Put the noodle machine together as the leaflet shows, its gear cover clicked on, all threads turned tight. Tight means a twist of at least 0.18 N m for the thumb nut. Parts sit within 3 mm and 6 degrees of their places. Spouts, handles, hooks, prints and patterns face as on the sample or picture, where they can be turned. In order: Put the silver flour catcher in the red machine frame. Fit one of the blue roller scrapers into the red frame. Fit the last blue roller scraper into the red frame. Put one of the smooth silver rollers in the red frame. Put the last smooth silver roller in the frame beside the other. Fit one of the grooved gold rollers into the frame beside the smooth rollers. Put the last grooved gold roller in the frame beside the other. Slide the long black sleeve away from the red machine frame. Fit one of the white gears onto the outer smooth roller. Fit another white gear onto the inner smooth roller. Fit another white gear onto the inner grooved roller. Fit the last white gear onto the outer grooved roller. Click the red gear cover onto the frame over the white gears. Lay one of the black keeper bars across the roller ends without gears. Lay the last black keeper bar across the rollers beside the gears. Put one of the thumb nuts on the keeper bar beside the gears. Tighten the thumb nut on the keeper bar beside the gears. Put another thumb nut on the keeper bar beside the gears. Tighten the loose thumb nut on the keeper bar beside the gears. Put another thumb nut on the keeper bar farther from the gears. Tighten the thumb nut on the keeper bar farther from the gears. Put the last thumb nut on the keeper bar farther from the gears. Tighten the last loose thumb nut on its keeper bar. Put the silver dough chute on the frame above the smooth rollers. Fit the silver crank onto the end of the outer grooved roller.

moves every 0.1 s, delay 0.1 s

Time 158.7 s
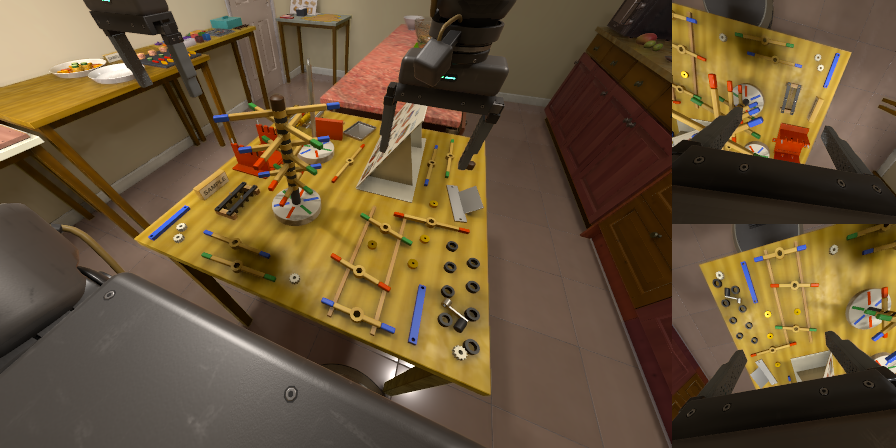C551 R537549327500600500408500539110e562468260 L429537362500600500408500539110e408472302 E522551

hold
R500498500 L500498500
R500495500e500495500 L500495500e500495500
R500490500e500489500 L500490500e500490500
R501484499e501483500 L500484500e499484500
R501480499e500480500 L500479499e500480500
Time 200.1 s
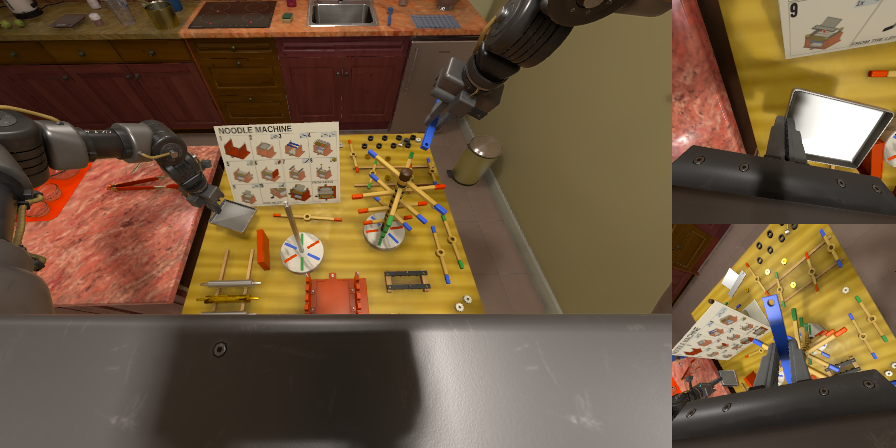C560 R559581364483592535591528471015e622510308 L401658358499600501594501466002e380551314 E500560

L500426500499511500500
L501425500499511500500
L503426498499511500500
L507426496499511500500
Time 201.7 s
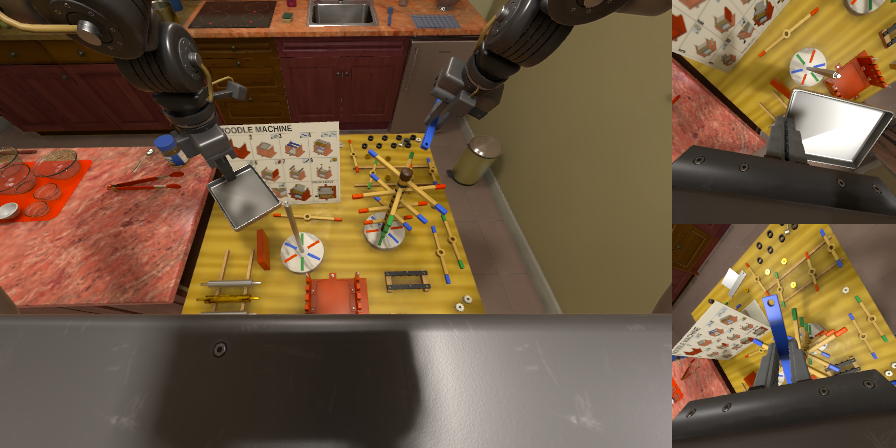C560 R559581364483592535591528471015e622510307 L454588328498600501558501419002e402497312 E500560

L566502463499511499500e559494519
L566506462499511499500e565501520
L563515464499511499500e569508519
L560526466499511500500e572514518
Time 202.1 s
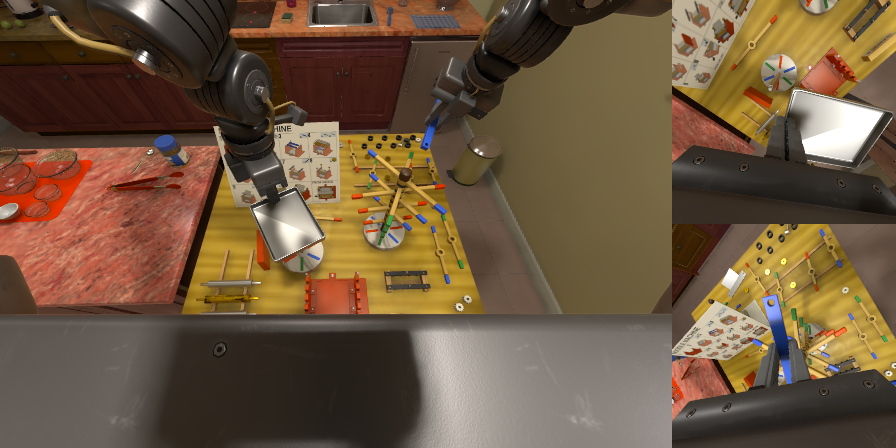C560 R559581364483592535591528471015e622510308 L479589314499600501546502411002e426496319 E500560

L553539471499511500500e570525518
L543552476499511499500e563538518
L529562483499511499500
L516569489499511499500
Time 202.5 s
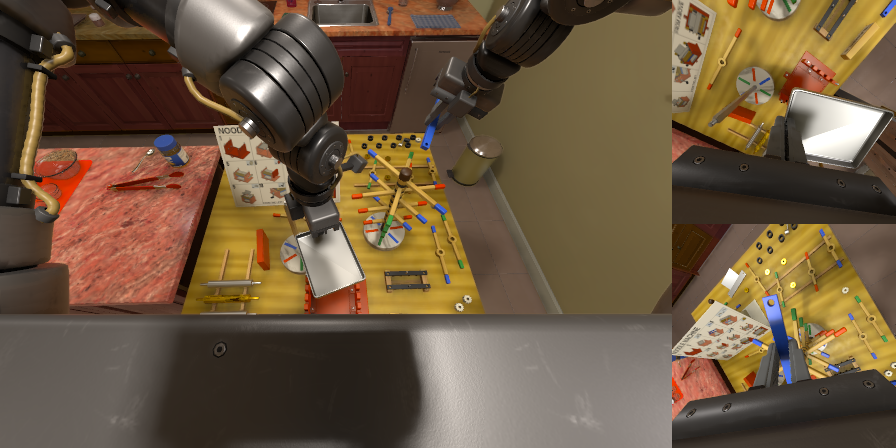C560 R559581364482592535591529471015e622510308 L497605304498600500532501405002e451509326 E500560

L507572495500511499500
L502573498500511499500
L500574500500511499500e513563509
L499574500500511500500
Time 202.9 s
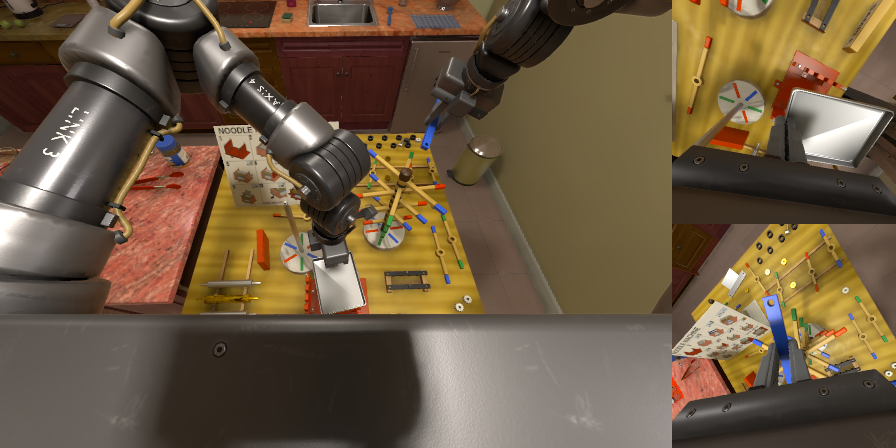C560 R559581364483592535591528471015e622510307 L501633302499600500518500402002e460534331 E500560

Re500500500 L499571500500510500500e504567502
L500569500500510500500e493577499
L499563500500507499500e489572495
L498555500501504499500e488562492
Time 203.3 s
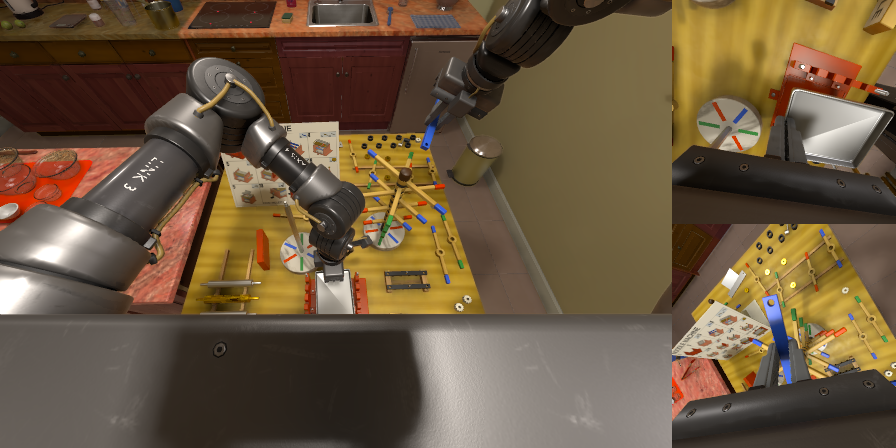C560 R559581364482592535591529471015e622510308 L501661302498600500504500400002e459561331 E500560

L498544500e490548491
L499534499500500500500e493535492
L500523500e496522494
L500511500e499510497
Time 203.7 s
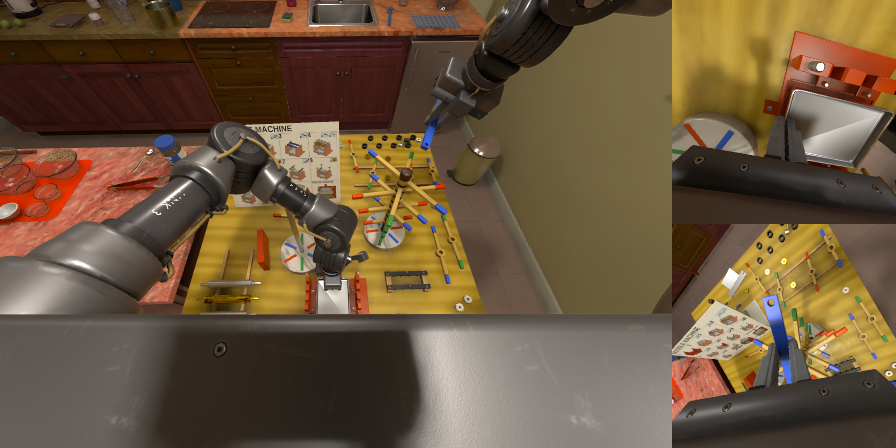C560 R559581364483592535591528471015e622510307 L501677302499600500502500400002e457576328 E500560

hold
hold
hold
L500500499
L501502500
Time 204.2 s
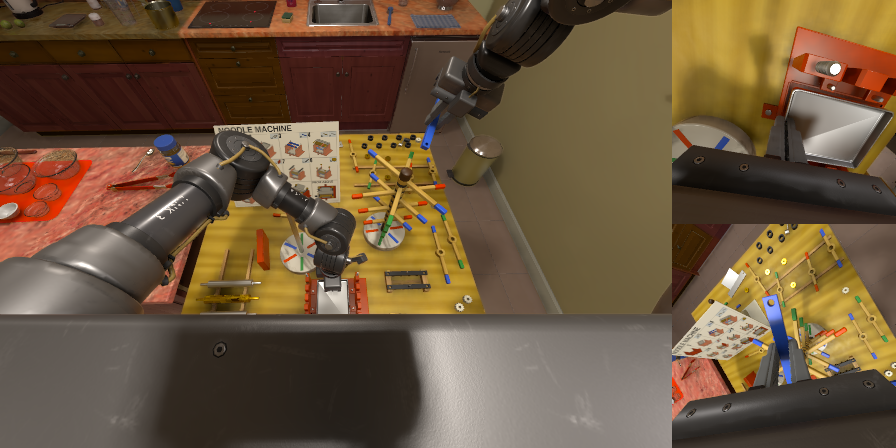C560 R559581364483592535591528471015e622510307 L500679302499600500502500400002e457576328 E500560

L501504500
L500505501499501499500
L500506501
L499506501
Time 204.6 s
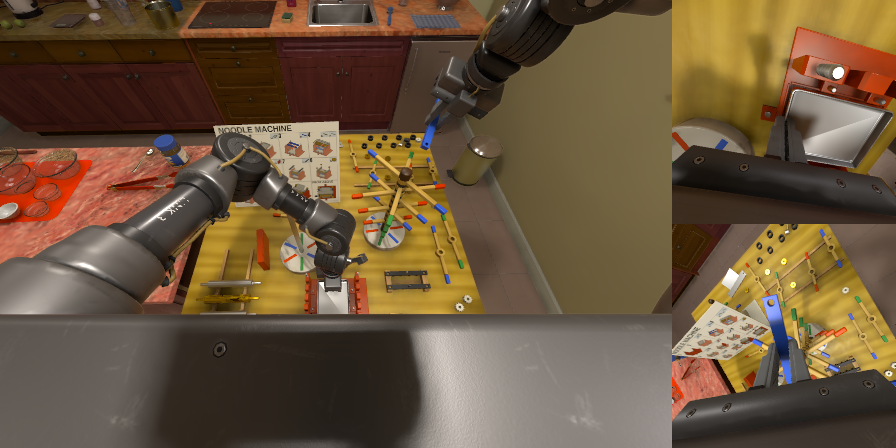C560 R559581364483592535591528471015e622510308 L500680302500600500502500400002e456578327 E500560

L500506499
hold
hold
hold
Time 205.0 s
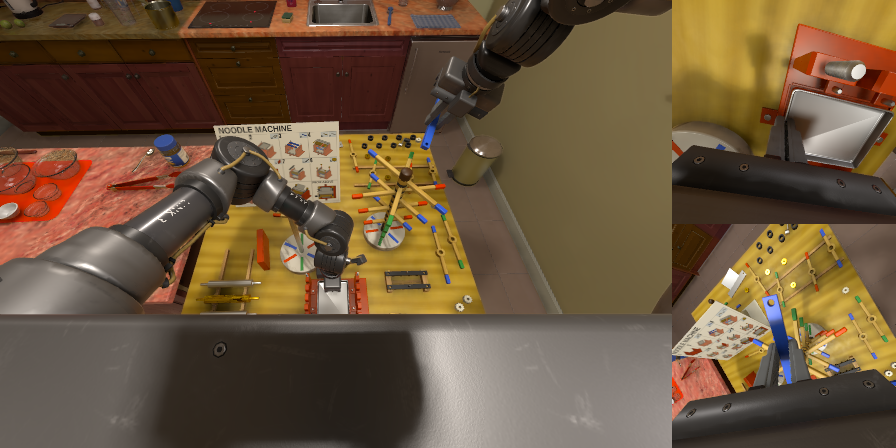C560 R559581364483592535591528471015e622510307 L501682302500600500501500400002e456579327 E500560

hold
L499500500500500500510
hold
L500500500
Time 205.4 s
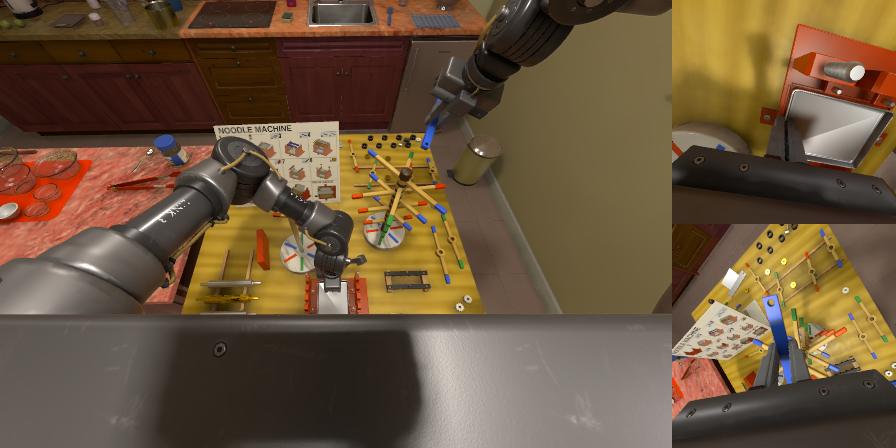C560 R559581364483592535591528471015e622510307 L501682302500600500501500400011e456579327 E500560

hold
hold
L500493500
L500482500
L500469500
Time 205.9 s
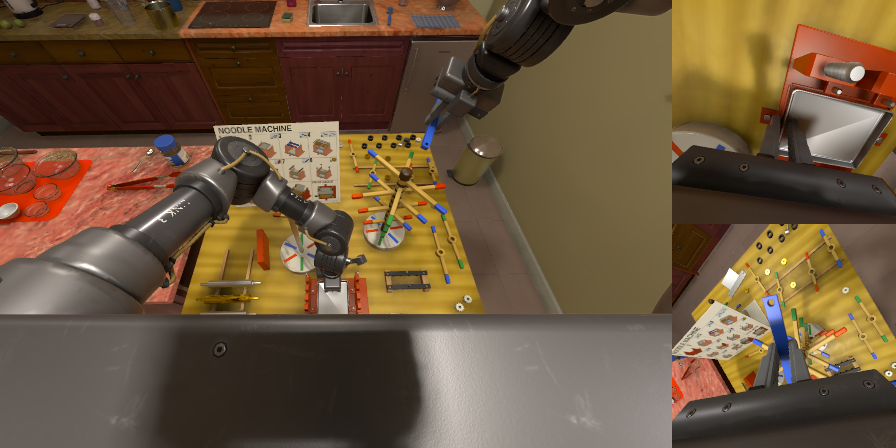C560 R559581364483592535591528471015e622510307 L501682302500600500501500400012e456578327 E500560

L500460500
L500459500
L500461500
L499469500
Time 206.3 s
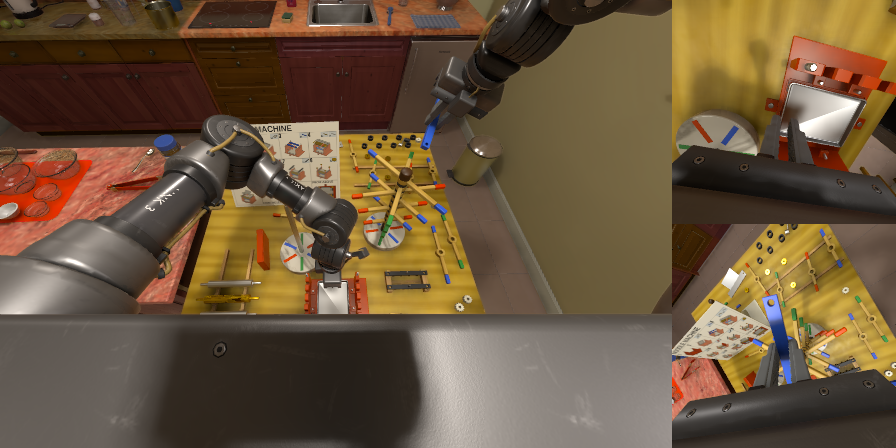C560 R559581364483592535591528471015e622510308 L501666302500600500501500400012e456566331 E500560

L499476500
L500484500
L500492500
hold
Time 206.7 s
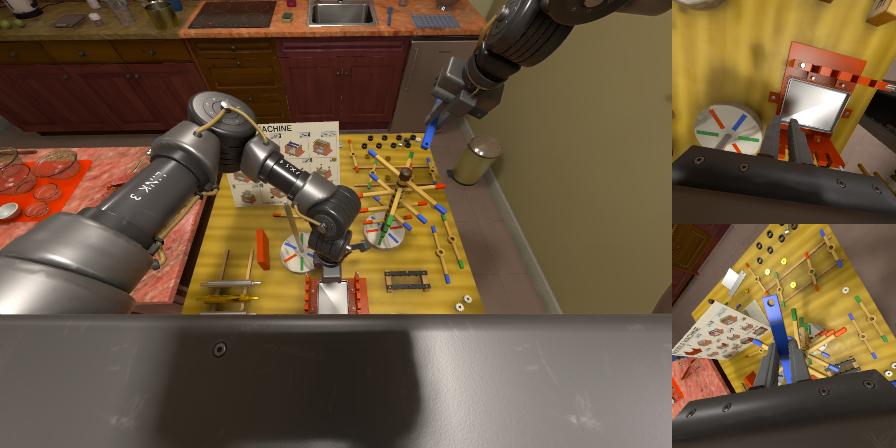C560 R559581364483592535591528471015e622510308 L501658302500600500501500400012e456561332 E500560

hold
L499499500
L498490506501498500500
L497478512503495499500
L496465520504493498500
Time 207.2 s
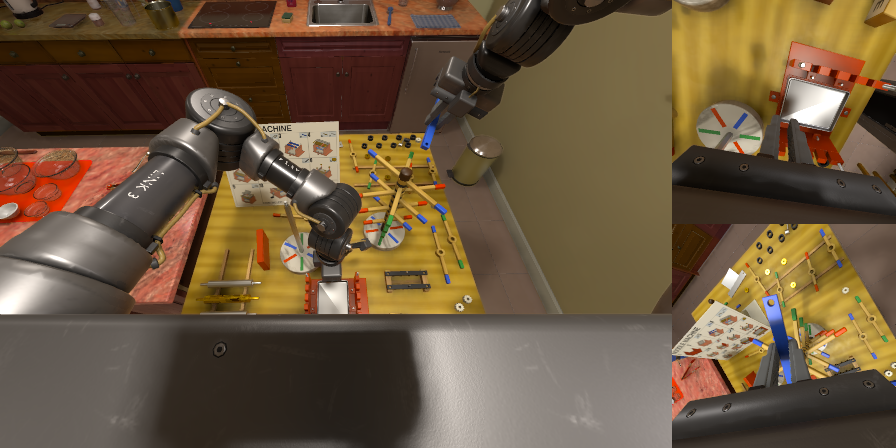C560 R559581364483592535591528471015e622510307 L500656303500600500502500400012e455559332 E500560

L495457525504491497500e482460505
L493451529504490497500e480453503
L493449530505489497500
L492449530505490497500
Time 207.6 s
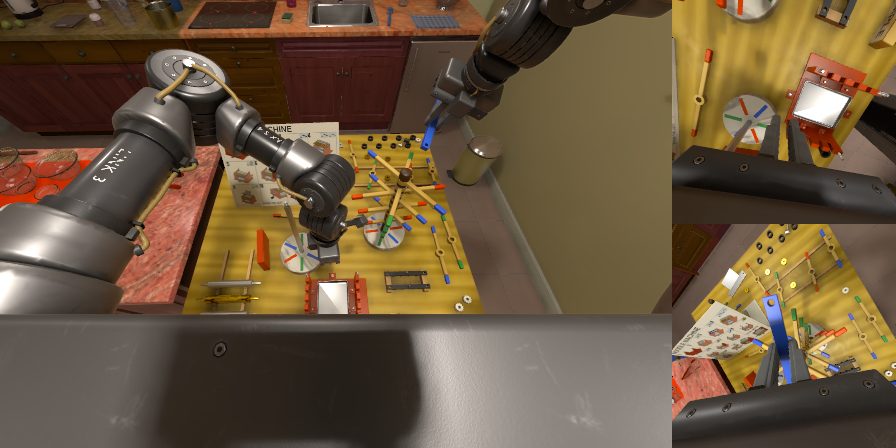C560 R559581364483592535591528471015e622510308 L498638313503600506515506401012e447541334 E500560

R498500499 L491448530505490497500
R490505495498503501500 L489450531504490496500
R479511489497506501500 L485452531504489496500e471451489
R467517484495510502500 L480454533504489496500e467452486
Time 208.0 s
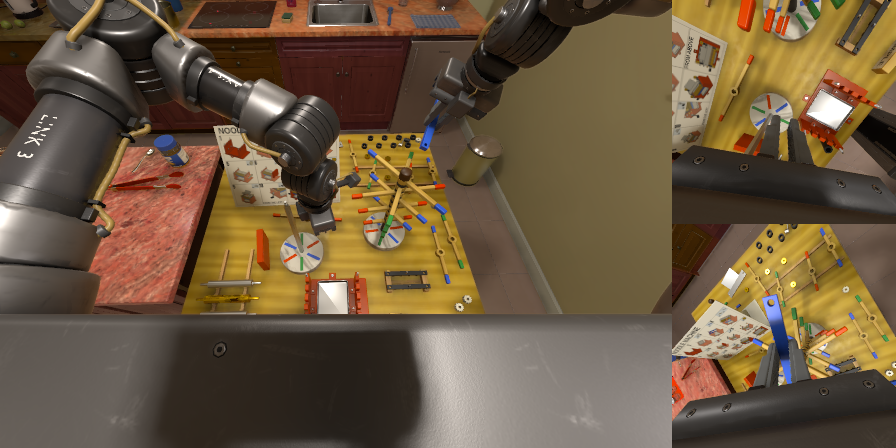C560 R558581364482592535591529470015e621510308 L495621324506599513527511404012e438528333 E500560

R458521479494513502500 L476456533505489496500e463460485
R453524476493514502500 L472459533504490495500e457474485
R451525475492515502500 L467462534504490495500
R451527475492515502500 L463465534504490495500
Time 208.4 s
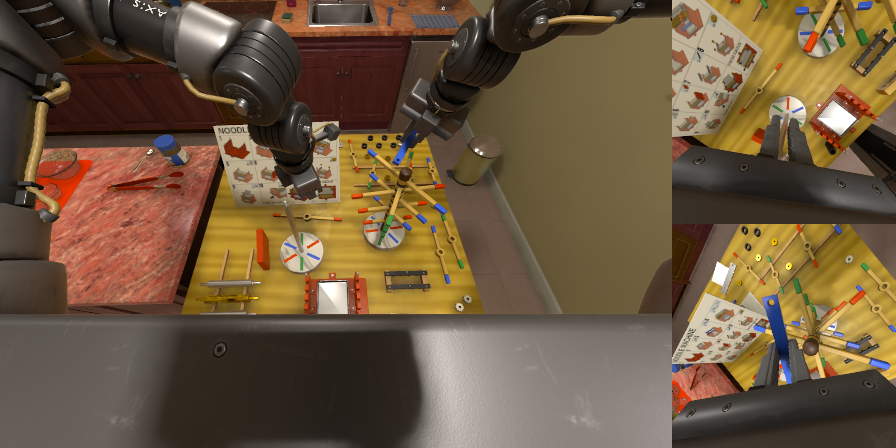C560 R541590356486594529583528451015e605511319 L485602338510597520543514411012e419511326 E500560

R452528474493516502500 L460469533504490495500
R454529472493516502500 L458473532504490495500
R457529470493516502500e450512516 L456476532504490495500
R460531467493516502500e451516514 L456480529504490495500
